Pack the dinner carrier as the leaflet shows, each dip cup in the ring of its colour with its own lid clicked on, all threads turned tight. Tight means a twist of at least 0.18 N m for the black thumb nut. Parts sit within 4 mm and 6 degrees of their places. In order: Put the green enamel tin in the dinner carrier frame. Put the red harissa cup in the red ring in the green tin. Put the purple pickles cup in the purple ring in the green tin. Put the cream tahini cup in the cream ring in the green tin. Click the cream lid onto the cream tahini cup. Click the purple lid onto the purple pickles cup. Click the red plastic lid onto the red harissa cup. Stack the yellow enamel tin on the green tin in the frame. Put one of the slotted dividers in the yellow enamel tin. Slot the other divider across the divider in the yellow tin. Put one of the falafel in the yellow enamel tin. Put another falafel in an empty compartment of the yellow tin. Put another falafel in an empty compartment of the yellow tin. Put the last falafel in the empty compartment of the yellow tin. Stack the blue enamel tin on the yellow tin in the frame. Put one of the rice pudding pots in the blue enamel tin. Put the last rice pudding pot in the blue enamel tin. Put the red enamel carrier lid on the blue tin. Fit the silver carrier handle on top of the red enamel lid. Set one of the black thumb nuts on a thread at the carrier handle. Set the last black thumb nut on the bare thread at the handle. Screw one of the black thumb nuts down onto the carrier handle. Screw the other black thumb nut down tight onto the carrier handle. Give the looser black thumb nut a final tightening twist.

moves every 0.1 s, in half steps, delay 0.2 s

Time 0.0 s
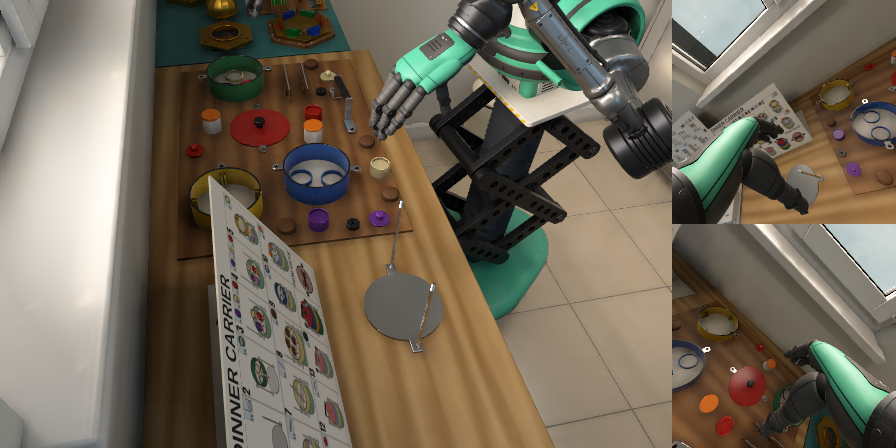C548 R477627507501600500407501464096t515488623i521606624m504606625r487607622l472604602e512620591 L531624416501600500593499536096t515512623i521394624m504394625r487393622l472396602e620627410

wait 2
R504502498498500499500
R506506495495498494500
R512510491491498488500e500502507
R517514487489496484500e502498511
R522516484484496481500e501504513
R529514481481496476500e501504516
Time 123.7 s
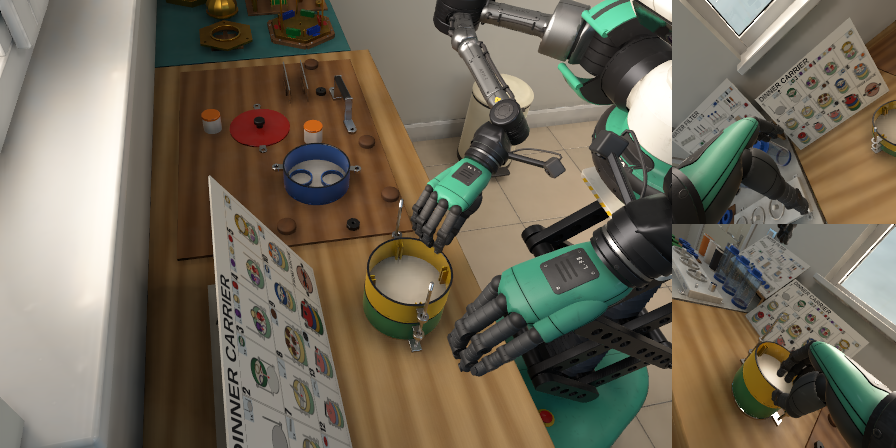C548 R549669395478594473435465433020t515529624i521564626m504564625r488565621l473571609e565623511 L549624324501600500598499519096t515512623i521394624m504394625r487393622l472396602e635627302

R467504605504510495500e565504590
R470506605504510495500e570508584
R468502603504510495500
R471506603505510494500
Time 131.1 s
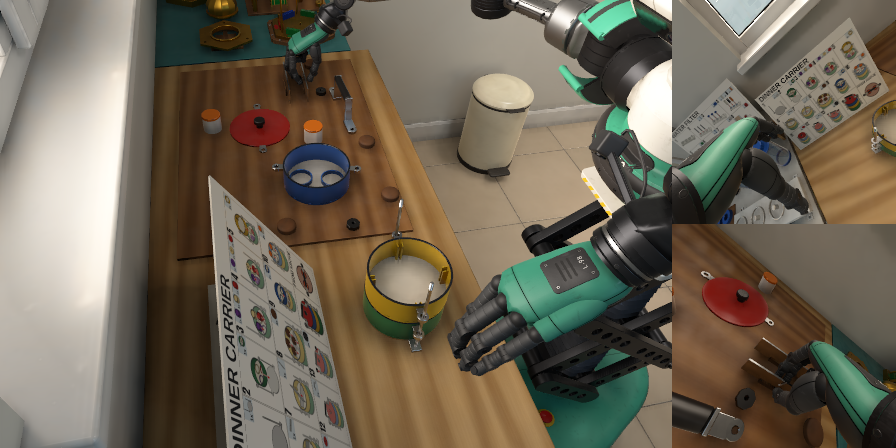C548 R483692547500600498402500482012t515533624i524559626m506560625r490540566l479539559e588630540 L549624324501600499598499519096t515512623i521394624m504394625r487393622l472396602e635627302

Rt500504500i500494499m500495500
Rt500504500i500496499m500495500
Rt500504500i500498499
Rt500503499i499497499m500498499
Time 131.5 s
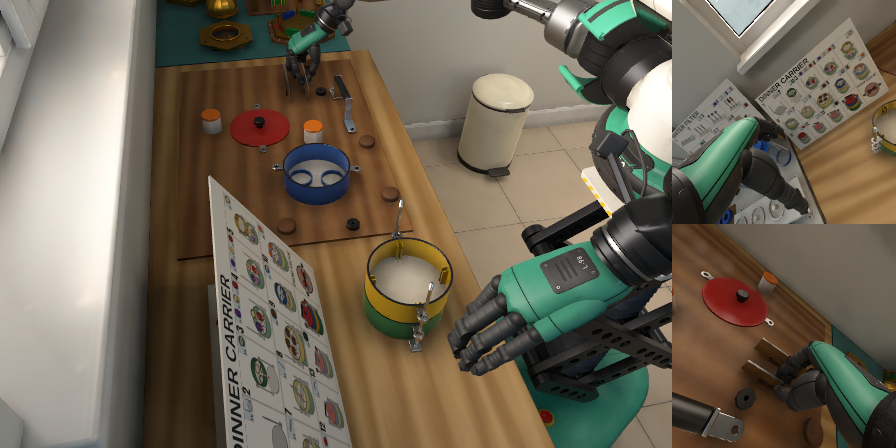C548 R483692547500600498402500482001t515537624i524553626m506554626r490540566l479539559e588630540 L549624324501600499598499519096t515512623i521394624m504394625r487393622l472396602e635627302

Rt501511496i498493498m499495497r500500498l500500498
Rt502518492i497489496m499491494r500500497
Rt502518492l501500497
Rt502519492i497488495m499490494r500500497
R502496501m499490495r500500497l501501498
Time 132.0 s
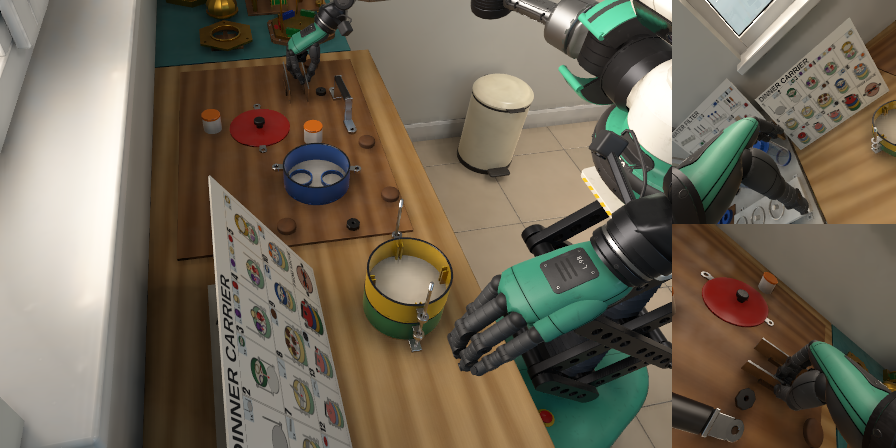C548 R483692547500600498402500482000t515539624i524552626m506553626r490540565l479539558e588630540 L549624324501600499598499519096t515512623i521394624m504394625r487393622l472396602e635627302

R503474500t502518493l501500498
R504448495r500500497l500500498
R511430468
R519428437t502519493m500491496r500501497l500500498
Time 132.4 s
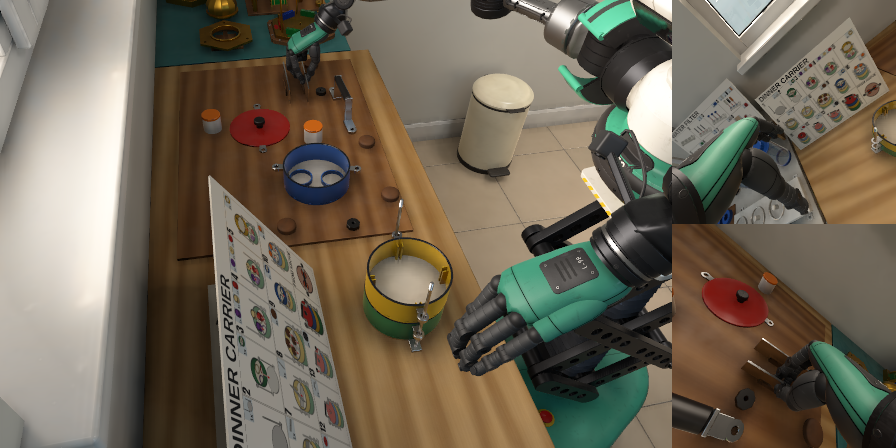C548 R483691547500600498402500482000t515539624i524551626m505552625r490540561l479540555e588630540 L549624324501600499598499519096t515512623i521394624m504394625r487393622l472396602e635627302

R528436411
R531446401
R530452398m500491495r499501498l500501498e522486514
R530452398e517486507
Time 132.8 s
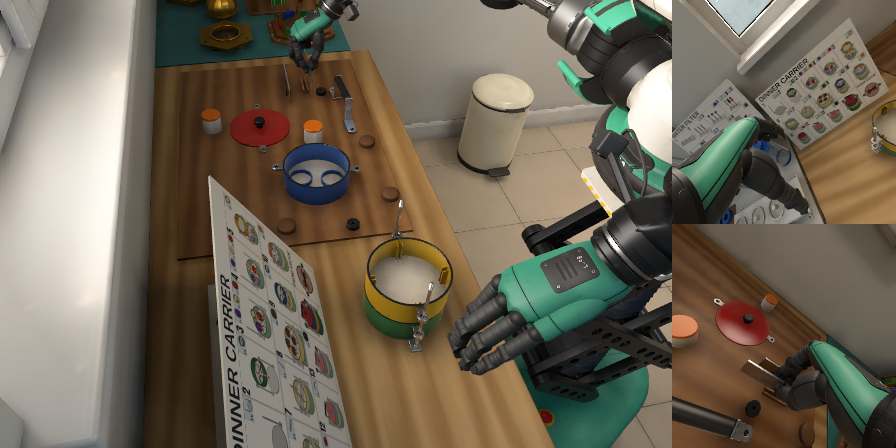C548 R486678537500600498402500482000t515539624i524551626m505552625r491541558l479540553e594626544 L549624324501600499598499519096t515512623i521394624m504394625r487393622l472396602e635627302

R532452397e508488503
R533452398r500502499l500501499e500490500
R532452397e494488495
R530452398e488486493
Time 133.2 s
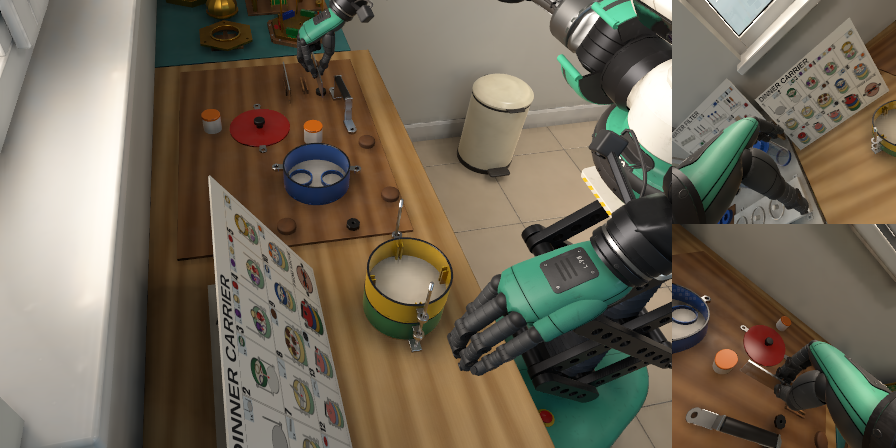C548 R493668517500600499402500482000t515539624i524551626m506552626r490542556l478541551e598624546 L549624324501600499598499519096t515512623i521394624m504394625r487393622l472396602e636626302

R532454397e482484491
R532456397e479482485
R531458394500498500500e473476480
R531462394e468476476
